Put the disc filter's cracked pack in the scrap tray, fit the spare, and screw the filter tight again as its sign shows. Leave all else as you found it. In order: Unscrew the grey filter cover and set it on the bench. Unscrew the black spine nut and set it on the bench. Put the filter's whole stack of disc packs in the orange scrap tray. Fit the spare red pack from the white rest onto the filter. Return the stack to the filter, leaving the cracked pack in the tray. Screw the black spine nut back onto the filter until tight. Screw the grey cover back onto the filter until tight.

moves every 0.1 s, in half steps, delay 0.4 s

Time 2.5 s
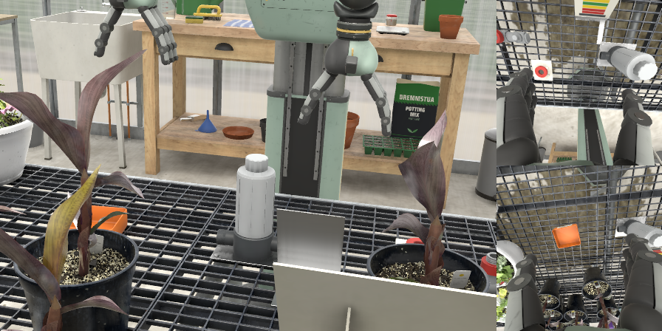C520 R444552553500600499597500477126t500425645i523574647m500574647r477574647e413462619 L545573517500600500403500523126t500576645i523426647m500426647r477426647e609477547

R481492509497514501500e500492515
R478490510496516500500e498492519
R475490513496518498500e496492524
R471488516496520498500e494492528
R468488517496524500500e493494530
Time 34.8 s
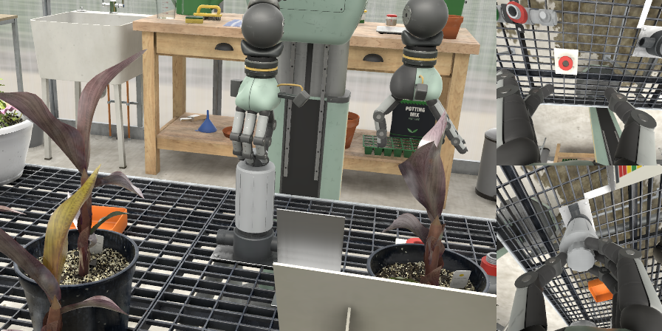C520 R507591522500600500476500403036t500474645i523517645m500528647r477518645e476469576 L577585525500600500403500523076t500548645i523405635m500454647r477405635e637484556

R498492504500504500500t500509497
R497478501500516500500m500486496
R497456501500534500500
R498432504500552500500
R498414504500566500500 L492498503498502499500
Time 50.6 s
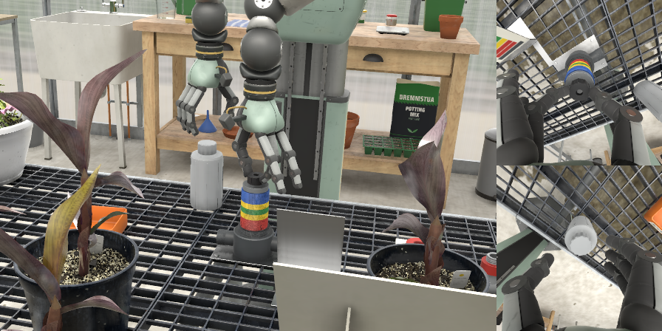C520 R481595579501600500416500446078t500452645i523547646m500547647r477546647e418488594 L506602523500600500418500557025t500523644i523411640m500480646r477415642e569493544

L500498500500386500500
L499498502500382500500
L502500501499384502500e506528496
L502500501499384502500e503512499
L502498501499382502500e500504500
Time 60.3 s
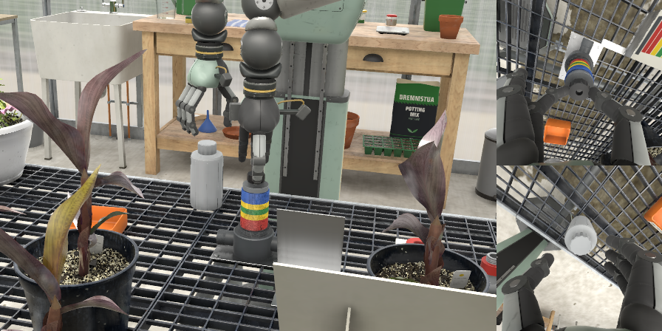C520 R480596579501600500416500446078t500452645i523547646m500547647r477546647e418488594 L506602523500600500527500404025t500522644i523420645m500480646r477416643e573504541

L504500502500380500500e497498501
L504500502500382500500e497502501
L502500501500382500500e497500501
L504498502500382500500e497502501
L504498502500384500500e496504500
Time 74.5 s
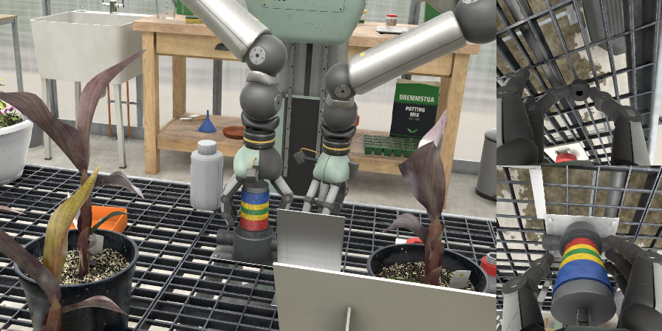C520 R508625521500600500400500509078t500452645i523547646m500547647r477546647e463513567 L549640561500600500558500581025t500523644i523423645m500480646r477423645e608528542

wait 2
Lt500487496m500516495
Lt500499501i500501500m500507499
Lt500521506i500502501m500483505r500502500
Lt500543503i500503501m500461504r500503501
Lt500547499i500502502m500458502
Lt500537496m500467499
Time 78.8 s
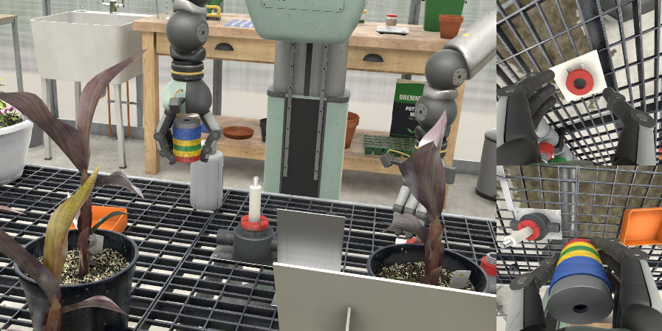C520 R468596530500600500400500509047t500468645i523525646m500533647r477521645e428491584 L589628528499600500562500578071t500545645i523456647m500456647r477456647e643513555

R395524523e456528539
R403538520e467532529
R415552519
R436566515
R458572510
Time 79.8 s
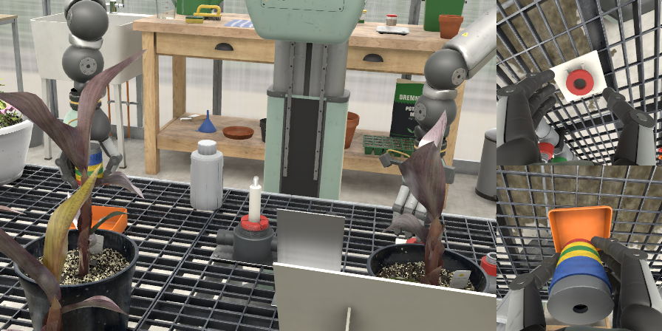C520 R423618538500600500400500509047t500468645i523525646m500533647r477521645e409505600 L588628528500600500562500578071t500545645i523456647m500456647r477456647e643513555

hold
hold
hold
hold
R502498501 L499498502
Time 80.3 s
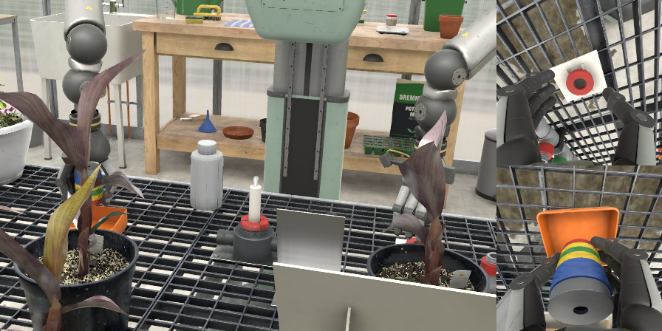C520 R422625538500600500400500509047t500468645i523525646m500533647r477521646e410509598 L588628528500600500562500578071t500545645i523456647m500456647r477456647e643513555

hold
R503498503
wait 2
R499486502
R499472502
R502456501
R506444501
R516432498
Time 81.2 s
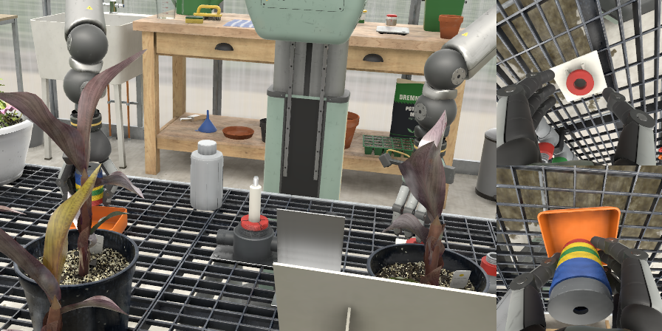C520 R423624538500600500400500509047t500468645i523525646m500533647r477521646e410508599 L588628528500600500562500578071t500545645i523456647m500456647r477456647e643513555

R528426497
R546428495
R564438489
R579454485
R591468484e538482460
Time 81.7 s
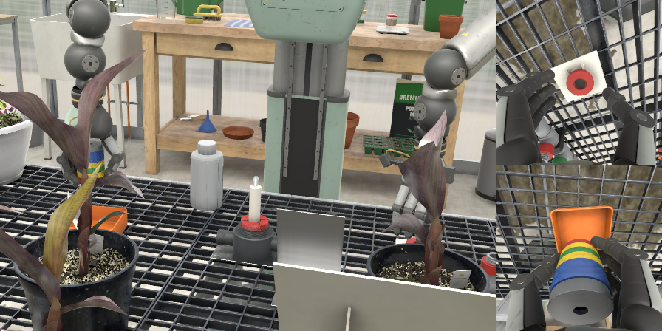C520 R426609538500600500400500509047t500468645i523525646m500533647r477521646e409500601 L588628528500600500562500578071t500545645i523456647m500456647r477456647e643513555

R597484484e546488452
R601492484
R603496485
R600496483
R600498483
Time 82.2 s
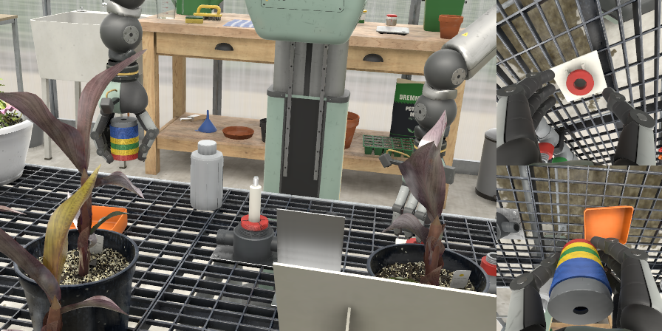C520 R448598533500600500400500509047t500468645i523525646m500533647r477521646e416494594 L588628528500600500562500578071t500545645i523456647m500456647r477456647e643513555

R602498482
R602498482
R601498484
R597498484
R585496486
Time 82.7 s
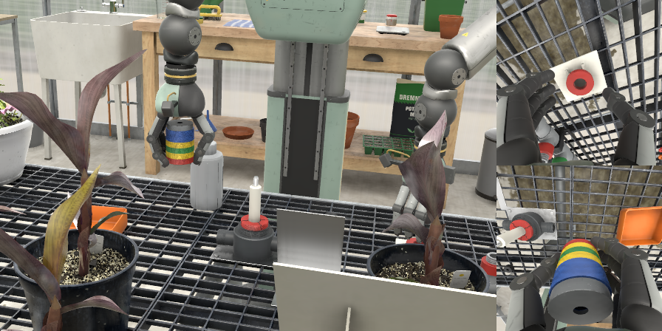C520 R476598528500600500400500509047t500468645i523525646m500533647r477521646e432496581 L588628528500600500562500578071t500545645i523456647m500456647r477456647e643513555

R573496489
R554498492
R540502494
R525504498
R513502501
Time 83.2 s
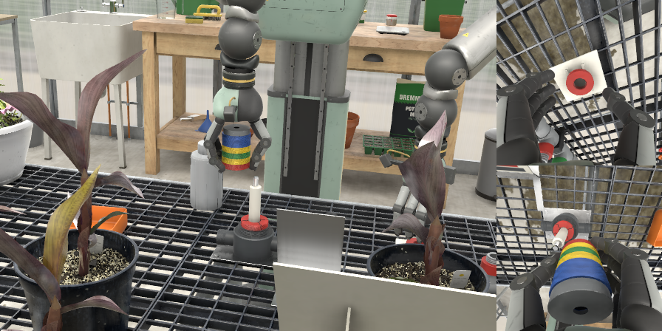C520 R501597524500600500400500509047t500468645i523525646m500533647r477521646e450498571 L589628528499600500562500578071t500545645i523456647m500456647r477456647e643513555

hold
hold
hold
hold
hold
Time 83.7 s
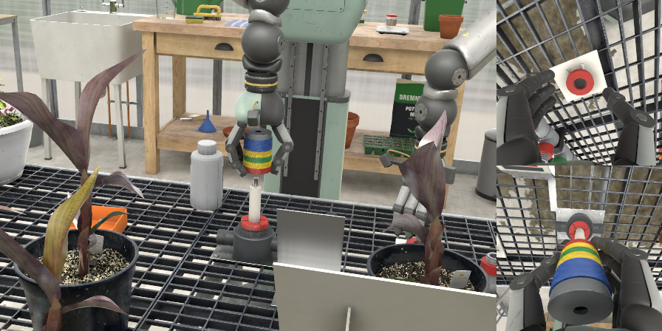C520 R507598523500600500400500509047t500468645i523525646m500533647r477521646e456499569 L588628528500600500562500578071t500545645i523456647m500456647r477456647e643513555

R497498503
hold
R497498503
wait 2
R498508504
R499520502
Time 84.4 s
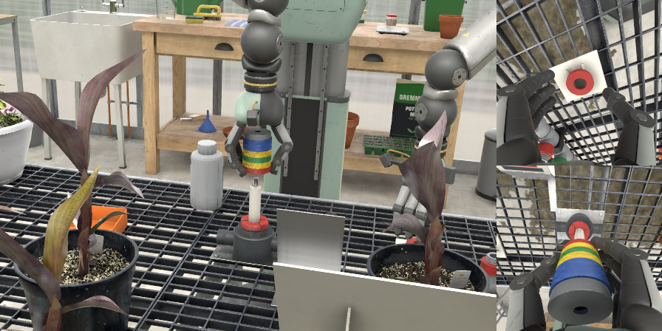C520 R507599523500600500400500509047t500468645i523525646m500533647r477521646e456499569 L588628528499600500562500578071t500545645i523456647m500456647r477456647e643513555

R499532502
R499538502t500516497m500485497r500496499
R499538502
R498536504
R498540504
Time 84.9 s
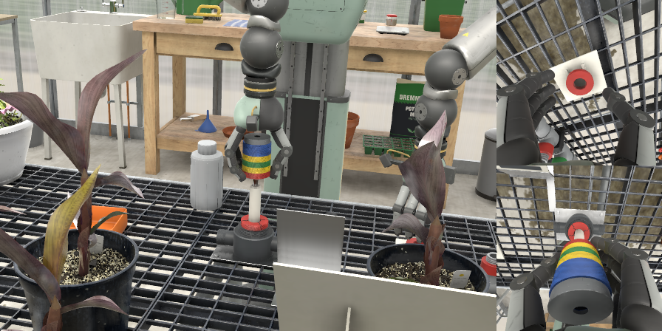C520 R507604523500600500400500509047t500468645i523525646m500533647r477521646e456502569 L588628528499600500562500578071t500545645i523456647m500456647r477456647e643513555

R498544504
R499542502
R499538502
R498528504
R498524504
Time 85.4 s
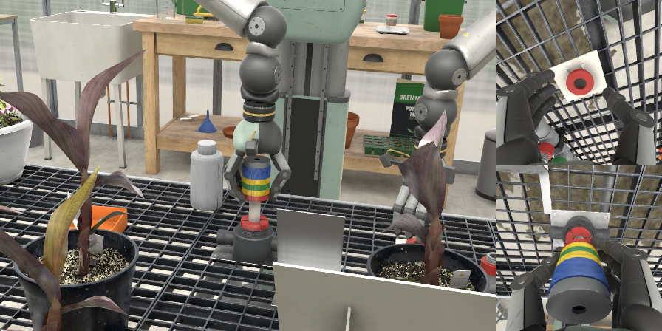C520 R507615523500600500400500509047t500468645i523525646m500532647r477520646e458509568 L588628528499600500562500578071t500545645i523456647m500456647r477456647e643513555

R499520502
R499518502
R498508504
hold
R498500504
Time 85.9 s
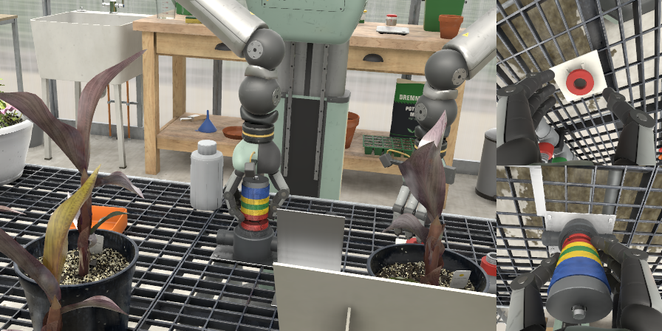C520 R507623523500600500400500509047t500468645i523525646m500532647r477520646e460515568 L588628528499600500562500578071t500545645i523456647m500456647r477456647e643513555

hold
Rt500512497i500494499m500489498r500498499
Rt500504500i500498500m500496500r500499500
R498500504500498500500t500499500i500501500m500501500r500501500
hold
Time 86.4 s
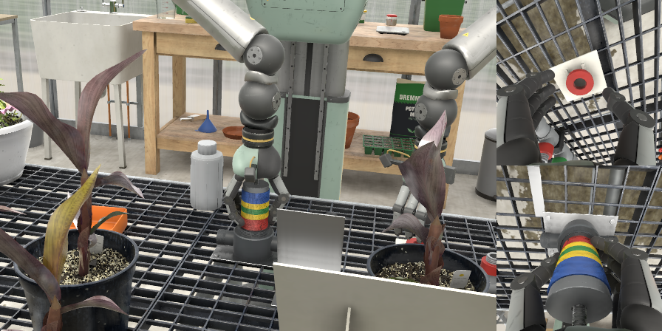C520 R507624523500600500400500509047t500468645i523525646m500532647r477520646e460515568 L588628528499600500562500578071t500545645i523456647m500456647r477456647e643513555

Rt500499500i500501500m500501500r500501500
R499504502i500501500m500501500r500502500
R499506502t500497500i500503500m500503500r500504500
R498506504t500493499i500510500m500506499r500511500
Rt500492499i500514500m500507499r500515500
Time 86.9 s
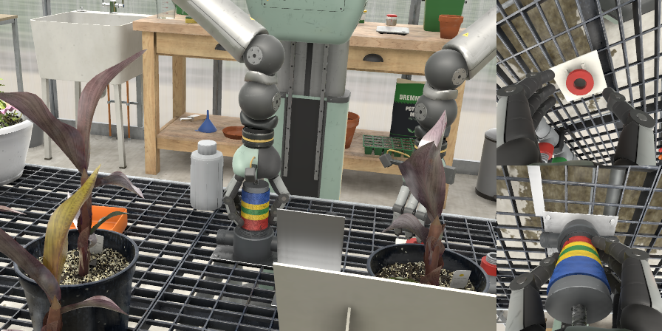C520 R507625523500600500400500508051t500466645i523526646m500534647r477521646e460515568 L588628528499600500562500578071t500545645i523456647m500456647r477456647e643513555

R497504503t500496500i500516501m500504500r500513501
Rt500499500i500508501m500501500
Ri500501500m500498500
Rt500501500i500497500
Rt500502500i500498500r500498500
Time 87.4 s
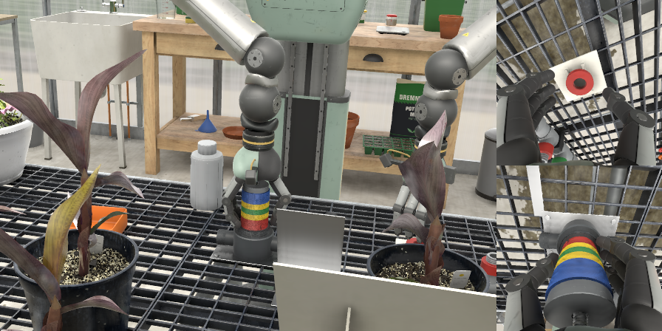C520 R507626523500600500400500508064t500459645i523539646m500540646r477535646e461516568 L588628528499600500562500578071t500545645i523456647m500456647r477456647e643513555

R497498501t500505500i500496500m500496500r500494500
Rt500508500i500493500m500493500r500491500
R498498499t500511500i500490500m500490500r500489500
Rt500512500i500489500m500489500r500493500
R499498502t500499500i500489500m500501500r500494500
R498496504i500495500r500495500
R498486504t500502499i500501500m500499499r500499499
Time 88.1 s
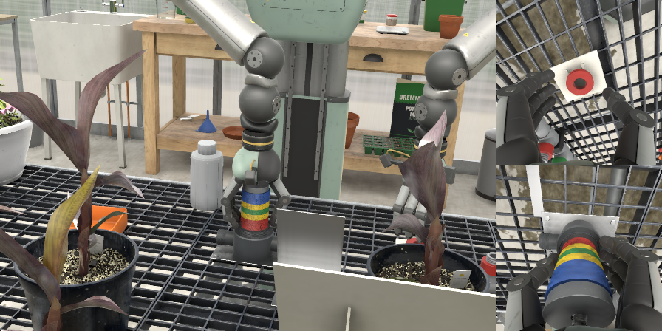C520 R507626522500600500400500508053t500464645i523535646m500535646r477532647e461516568 L588628528499600500562500578071t500545645i523456647m500456647r477456647e643513555

R499472502t500511498i500499499m500495499r500498499e503476497
R499454502t500516496i500494498m500492499r500495498e499466497
R500438504t500519495i500492498m500489498r500493498
R498426504i500492498
R497424503t500516496m500488498
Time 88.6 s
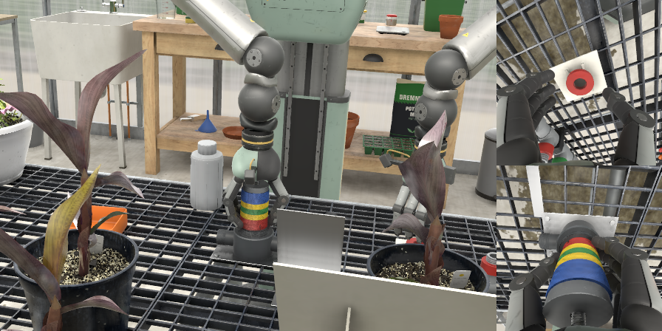C520 R507624522500600500400500508050t500466645i523527647m500534646r477524646e460513567 L588628528500600500562500578071t500545645i523456647m500456647r477456647e643513555

R497428501i500491498
R497438503
R489452506
R477464507
R456480511
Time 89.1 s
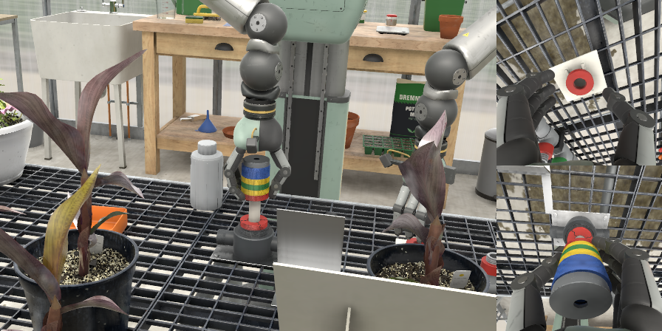C520 R507607522500600500400501508047t500469645i523526646m500534646r477522646e457502569 L588628528499600500562500578071t500545645i523456647m500456647r477456647e643513555

R434488514
R412494520
R401496521
R393498524
R388498524
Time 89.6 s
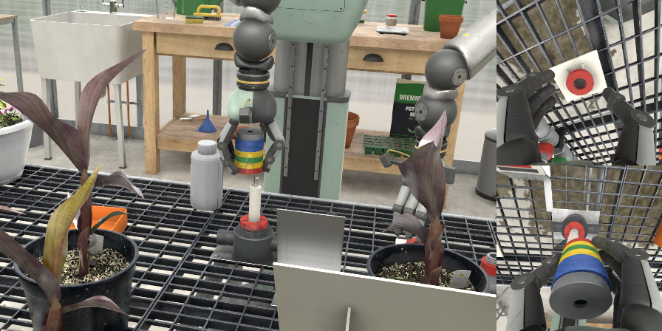C520 R498597524500600500400500508047t500469645i523526646m500534646r477523646e448496572 L588628528499600500562500578071t500545645i523456647m500456647r477456647e643513555

R391498523
R388500524
R390502525
R393506524
R391512523
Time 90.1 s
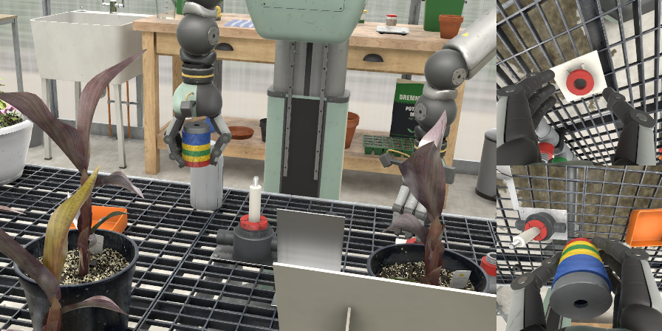C520 R472597529500600500400501508047t500469645i523526646m500534646r477523646e428495584 L588628528499600500562500578071t500545645i523456647m500456647r477456647e643513555

R395522523502502501500e463508538
R402536522e471514531
R411548517499500502500e476524524
R430562514e487532509
R450572513
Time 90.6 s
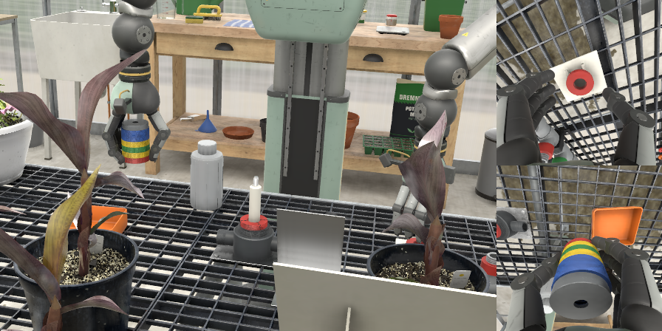C520 R442599535500600500400500508047t500469645i523526646m500534646r477523646e413496597 L588628528500600500562500578071t500545645i523456647m500456647r477456647e643513555

R474572508
R491564505
R499546502
R501532503
R501514503
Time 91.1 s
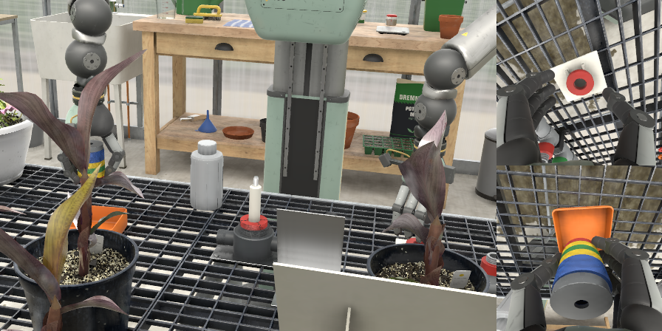C520 R423616538500600500400500509047t500469645i523526646m500534646r477523646e409505600 L588628528500600500562500578071t500545645i523456647m500456647r477456647e643513555

R501502503
hold
hold
hold
hold
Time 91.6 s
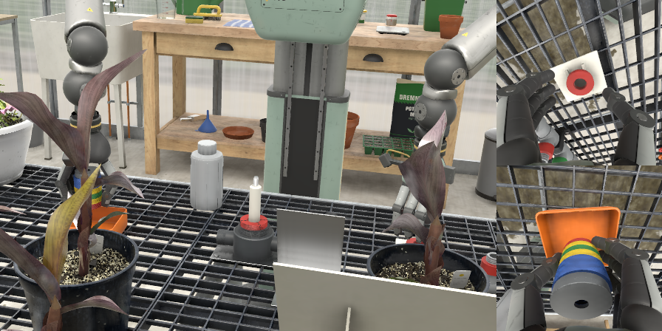C520 R422626538500600500400500509047t500469645i523526646m500534646r477523646e410509598 L588628528500600500562500578071t500545645i523456647m500456647r477456647e643513555

R502496501
R504496502
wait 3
R499486502
R499472502
R502456501
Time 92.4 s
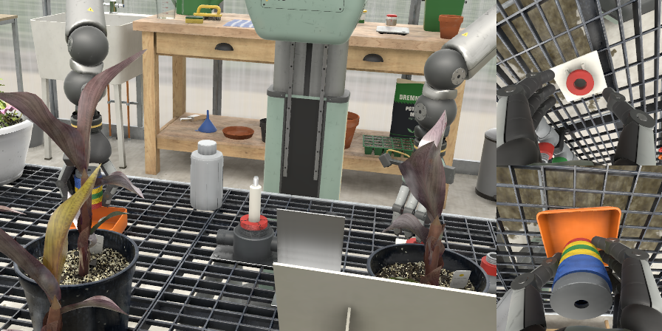C520 R423626538500600500400500509047t500469645i523526646m500534646r477523646e410509598 L588628528500600500562500578071t500545645i523456647m500456647r477456647e643513555

R504442502
R513430501
R526420496
R545426494
R562434489
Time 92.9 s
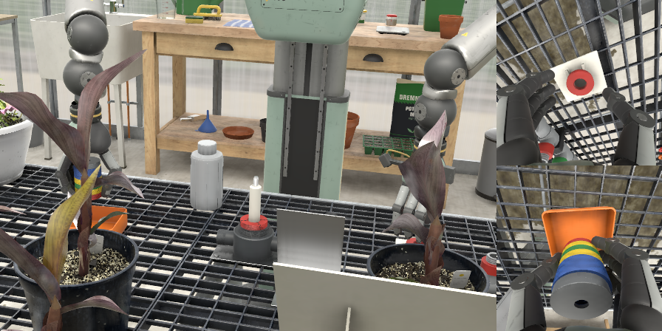C520 R423615538500600500400500509047t500469645i523526646m500534646r477523646e409504600 L588628528500600500562500578071t500545645i523456647m500456647r477456647e643513555

R581450486
R592466485
R597482484e546490452
R600490482e552494449
R602496482e554502448
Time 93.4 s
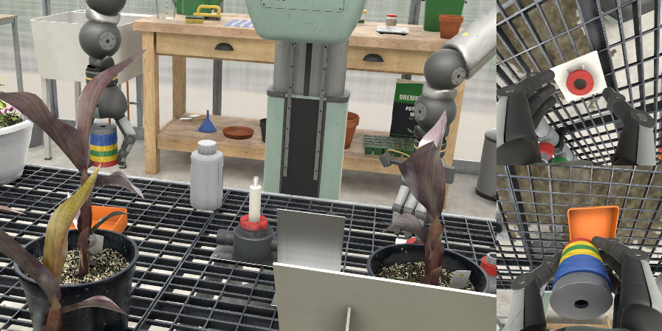C520 R437599536500600500400500509047t500469645i523526646m500534646r477523646e412496598 L588628528500600500562500578071t500545645i523456647m500456647r477456647e643513555

R607498482e559506447
R602498482e565506448
R605498481e568504452
R604498483
R602496482
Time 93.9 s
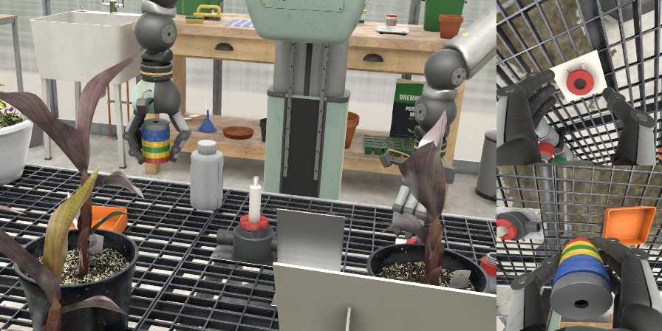C520 R464597531499600500400499509047t500469645i523526646m500534646r477523646e425494586 L588628528500600500562500578071t500545645i523456647m500456647r477456647e643513555

R597496484
R588498485
R573498489
R560498490
R542502495
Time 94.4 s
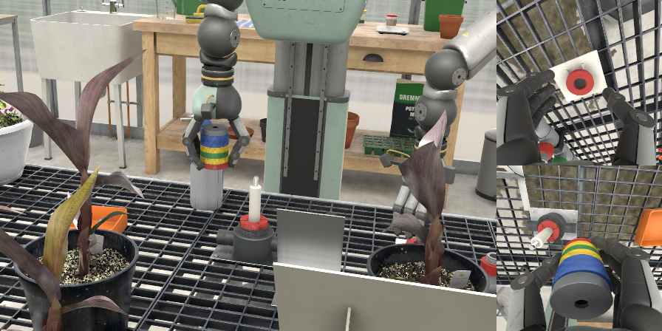C520 R495597525500600500400500509047t500469645i523526646m500534646r477523646e445496574 L588628528500600500562500578071t500545645i523456647m500456647r477456647e643513555

R525504498
R511502500
hold
hold
hold
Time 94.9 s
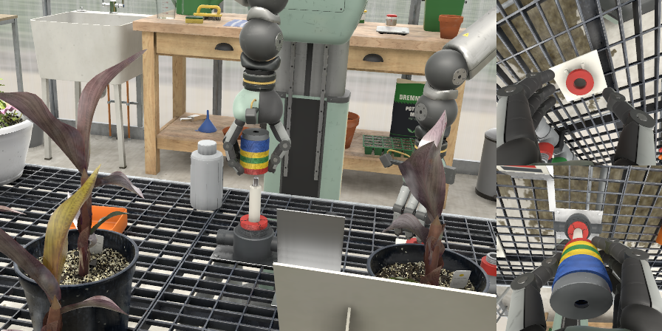C520 R508598523500600500400500509047t500469645i523526646m500534646r477523646e457498569 L588628528499600500562500578071t500545645i523456647m500456647r477456647e643513555

hold
hold
R497498503
hold
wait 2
R498508504
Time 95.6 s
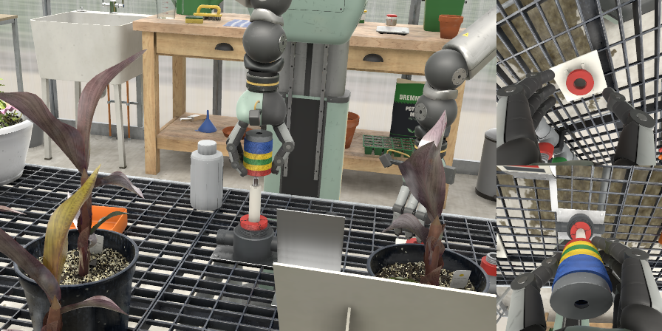C520 R508598522500600500400500509047t500469645i523526646m500534646r477523646e457498569 L588628528499600500562500578071t500545645i523456647m500456647r477456647e643513555

R498520504
R499530502
R499536502
R498538504
R498534504
R498540504
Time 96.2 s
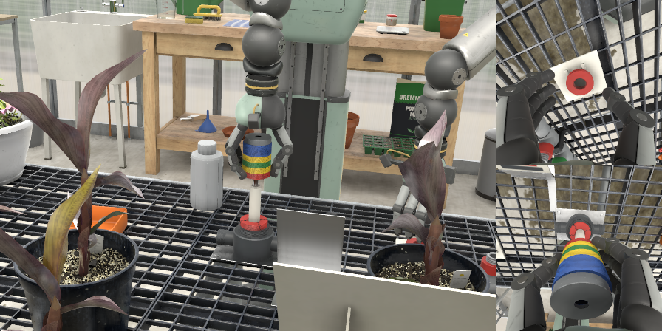C520 R508601522500600500400500509047t500469645i523526646m500534646r477523646e458501569 L588628528499600500562500578071t500545645i523456647m500456647r477456647e643513555

R498544504498500499500
R498544504
R499534502
R498528504
R499522502
